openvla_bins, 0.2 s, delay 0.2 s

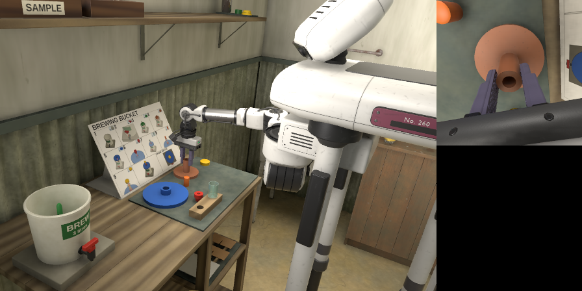R -137 69 1479, -8 92 39, -87 -25 42, 30. Base. Camera 722, 8 -92 -39

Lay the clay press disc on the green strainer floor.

128 115 120 128 128 128 0 128 128 128
